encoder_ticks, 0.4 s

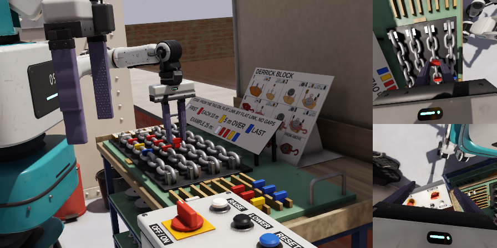R joints 143 58 -100 121 -47 105 -113, 289 -235 329, 0 0 -100, 0 100 0, 128. L joints 100 90 -95 122 -87 94 -29, 334 404 121, 0 -1 -100, -89 -47 0, 33. Torso joints 378. Base. Camera 470 -797 454, -8 97 -24, 99 7 -8
3677,2704,907,3424,1511,3242,758,128,3185,3069,972,3441,1060,3120,1714,33,378,0,0,2048

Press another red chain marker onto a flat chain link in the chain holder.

3678,2703,907,3424,1510,3242,758,128,3168,3102,966,3435,1041,3106,1675,0,378,0,0,2048
